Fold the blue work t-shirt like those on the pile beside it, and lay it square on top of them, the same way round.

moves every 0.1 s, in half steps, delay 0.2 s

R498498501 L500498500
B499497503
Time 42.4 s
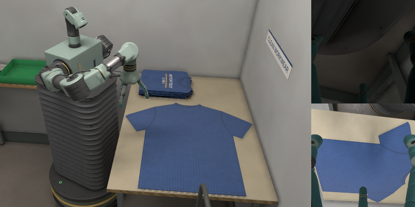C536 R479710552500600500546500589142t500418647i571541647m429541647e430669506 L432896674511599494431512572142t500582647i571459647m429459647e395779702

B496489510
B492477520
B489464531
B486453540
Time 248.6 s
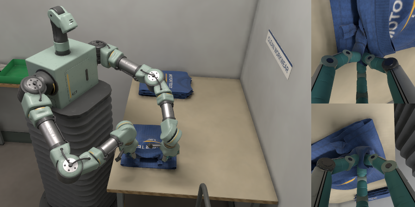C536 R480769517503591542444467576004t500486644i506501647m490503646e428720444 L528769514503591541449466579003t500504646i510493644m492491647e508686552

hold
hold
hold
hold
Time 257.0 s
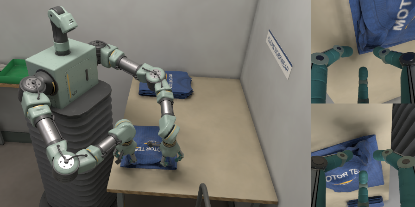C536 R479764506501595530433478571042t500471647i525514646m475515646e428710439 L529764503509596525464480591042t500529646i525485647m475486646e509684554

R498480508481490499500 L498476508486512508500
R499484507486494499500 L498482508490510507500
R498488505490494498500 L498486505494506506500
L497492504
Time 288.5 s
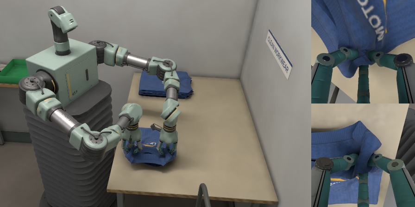C536 R483765518500600500417500556010t500484644i508506643m489507643e451700456 L527765516500600500505500600008t500517644i516493644m498500644e522688584

R498458526 L499456528
R500462525 L498462526
R500468521 L498468522
R500476516 L500476516
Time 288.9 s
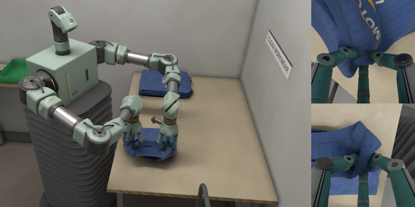C536 R484758522500600499417500556010t500484644i508506643m489507643e454696459 L527758520500600500505500600008t500517644i516493644m498500644e523683589

hold
R497492504
hold
hold
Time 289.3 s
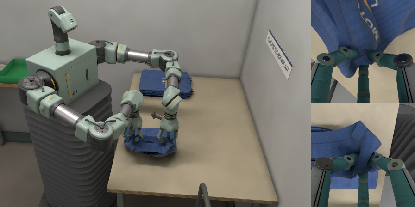C536 R484754525500600499417500556010t500484644i508506643m489507643e456693461 L527754523500600500506500600008t500517644i516493644m498500644e524680592

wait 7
R497490504502496499500 L495490503
R499482507501494497500 L494482506500498500500
R499474512501494497500 L495474512
R498468517 L498468517
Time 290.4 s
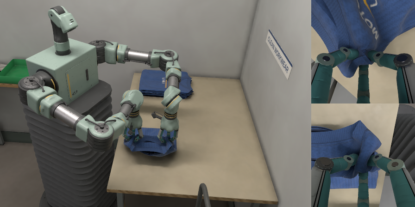C536 R484754525499600500417500555010t500484644i508506643m489507643e456693461 L527754523500600500506500600008t500517644i516493644m498500644e524680592

R498464522 L499464523
R499458528 L501458527
R501452531 L500452530
R500448534 L502446533502498499500
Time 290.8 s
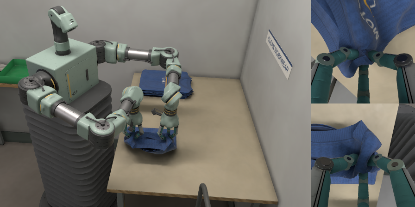C536 R484750527501600500415501553010t500484644i508506643m489507643e458690463 L527749526500600500505500600008t500517644i516493644m498500644e524677595

R500442538 L500442538
R501436540500498500500 L502436542
R503434544 L501434545
R503432544 L505432547500498500500
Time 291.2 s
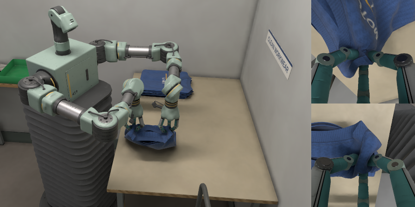C536 R485742533501600500415501553010t500484644i508506643m489507643e461685467 L528742531500600500504500600008t500517644i516493644m498500644e524672600

R503434544 L504432546
R504434541502498499500 L506432545
R506436540 L505436543500498500500
R505436538500496500500 L505438543
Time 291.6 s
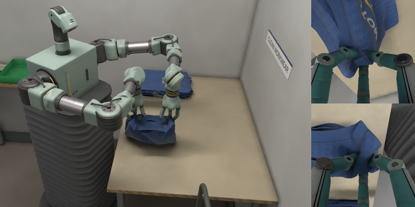C536 R486731540501600500415501552010t500484644i508506643m489507643e465678474 L529731539500600500503500600008t500517644i516493644m498500644e524665608

R505438538 L506440542
R505440538500496500500 L506440542500498500500
R508442536502496499500 L508440541502496499500
R511444533501494497500 L511442542501494497500
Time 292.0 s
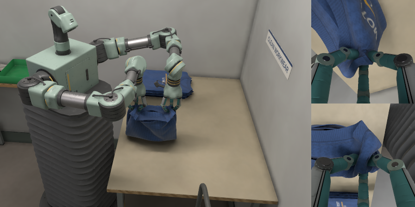C536 R487722546501600500414501551010t500484644i508506643m489507643e467670480 L530722546500600500502500600008t500517644i516493644m498500644e522659616

R515444528501492493500e504464532 L515442542502490495500
R519444524502488490500e502462529 L520444542502488490500
R525444521502486487500e500462525 L524444544501484488500
R530446518501482486500e497460520 L528446544501482486500
